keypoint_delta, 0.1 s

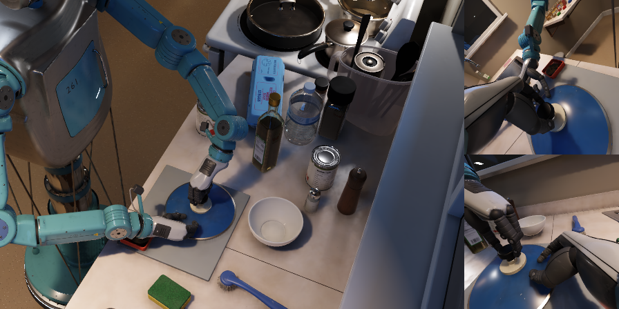R -32 1410 919, 42 62 66, 85 -1 -53, 10, tips 18 29 124, 16 64 124, 6 44 73. L 0 1371 976, 0 100 0, 56 0 83, 21, tips 14 -22 125, 16 -72 126, 7 -44 72. Camera 1448, 5 77 63, 100 -6 0

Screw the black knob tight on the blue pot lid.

R500505502494503501502503496t497497501i499503501m500500500 L501501499490499488508499514t492488499i508510499m500500500
